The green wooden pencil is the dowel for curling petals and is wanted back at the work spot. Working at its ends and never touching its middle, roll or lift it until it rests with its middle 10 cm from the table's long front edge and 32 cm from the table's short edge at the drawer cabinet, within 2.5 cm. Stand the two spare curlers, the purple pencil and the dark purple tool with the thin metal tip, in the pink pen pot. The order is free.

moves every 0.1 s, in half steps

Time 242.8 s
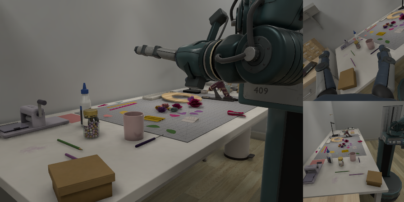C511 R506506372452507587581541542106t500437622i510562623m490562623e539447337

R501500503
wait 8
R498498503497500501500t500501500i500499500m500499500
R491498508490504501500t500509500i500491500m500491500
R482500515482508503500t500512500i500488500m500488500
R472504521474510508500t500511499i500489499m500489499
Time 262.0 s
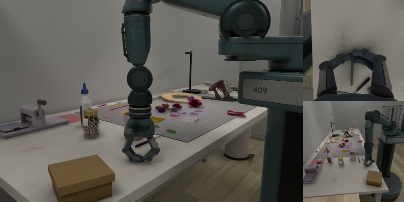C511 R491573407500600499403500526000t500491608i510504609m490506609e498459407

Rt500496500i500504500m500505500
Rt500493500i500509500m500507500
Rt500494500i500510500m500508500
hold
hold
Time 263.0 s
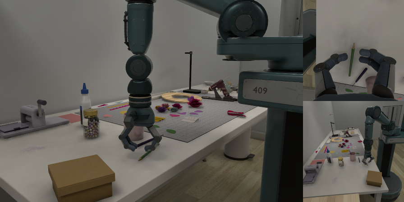C511 R491565412500600501404500527023t500481608i510518609m490518609e501453408

R495446564
R496458576498504499500e533472563
R494474582500504500500
R495490580500504500500
R496504563
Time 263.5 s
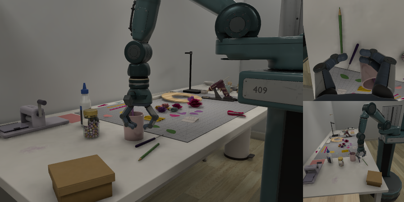C511 R489557432500600499405500530024t500481608i510519609m490518609e509446423

R498512543500502500500
R500510521
R500502507502502501500
hold
hold
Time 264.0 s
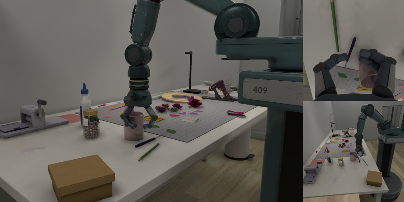C511 R489559436500600500405500531024t500481608i510519609m490518609e509448428

hold
R501500498
R499500497
R499500497
hold
R501500498
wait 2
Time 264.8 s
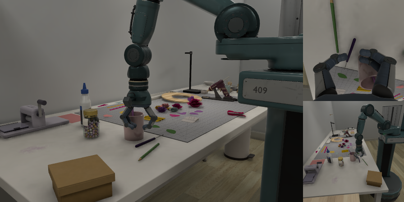C511 R489559436500600500405500531024t500481608i510519609m490518609e508449427

R503520499500504500500
R504544498500508500500
R503558499500508500500
R503560499t500506500i500496500m500496500
R503544499500502500500t500507500m500495500
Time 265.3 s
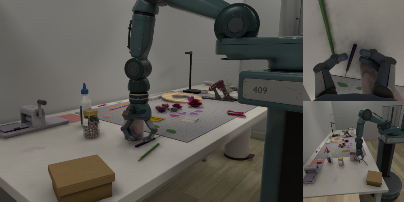C511 R489570436500600500407500536022t500482608i510518609m490518609e503458430

R501524498i500496500m500495500
Ri500495500m500495500
Rt500502500m500495500
Ri500496500m500495500
Rt500502500i500496500m500495500
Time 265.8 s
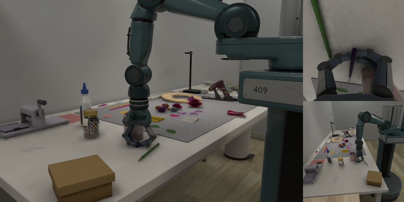C511 R489573436500600500407500536009t500488608i510512609m490510609e502461430

Rt500503500i500496500m500496500
Rt500499501i500496501m500498501
R503502499t500500499i500500499m500500499
R503502499t500502498i500499499m500498499
R503500499t500505497i500498498m500497498
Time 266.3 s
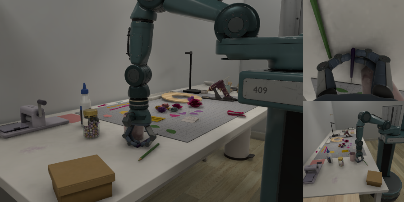C511 R489573436500600500407500536006t500488607i510510608m490508608e502461430

R503486499t500504498
R503472499499500502500t500504498i500496499
R502458501496500502500m500497499
R501446503491500504500
R501432503483502506500t500504499m500496499
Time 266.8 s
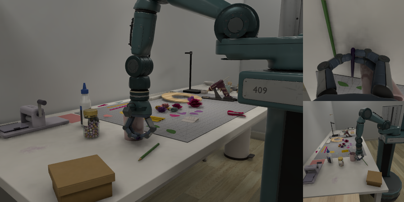C511 R489565436499600497407500536005t500489607i510509608m490507608e506454431

R498420503476502509500
R495410504470500513500m500496498
R493406505467500513500
R490410506466500515500
R489416507466502515500
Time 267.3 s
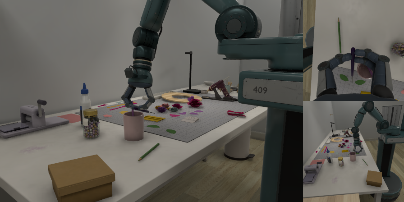C511 R487542437487595471407499537004t500490608i510509609m490507609e522440436

R486424508467502513500t500505498i500496499m500495498
R485432510465500512500
R483442509465500512500
R483452509465502512500
R484460507467502513500
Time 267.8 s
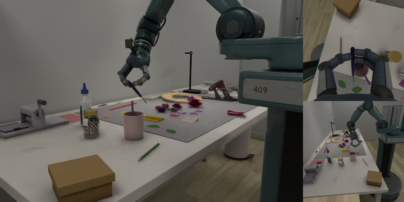C511 R482524439476579443408499539004t500490609i510508609m490507609e528440443

R484466507466502515500
R484476507466500515500
R483484509467500513500
R484494507467502513500
R486502504467502513500
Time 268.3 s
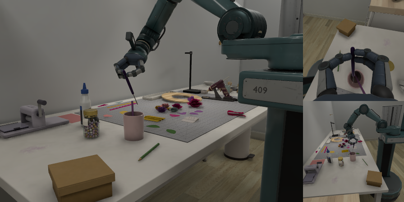C511 R477518441466554423408499540004t500490609i510508609m490507609e526448454

R489506503472500512500
R492508502479500509500
hold
R499502497497502501500
hold
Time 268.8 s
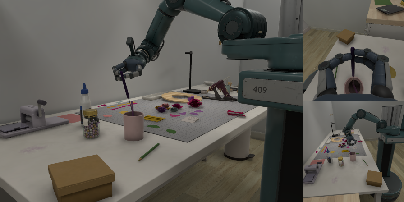C511 R475519442463539416409500540004t500490609i510508609m490507609e524456459

R500500496500500500500
R498502499
R490510506
R485526514
R493556521
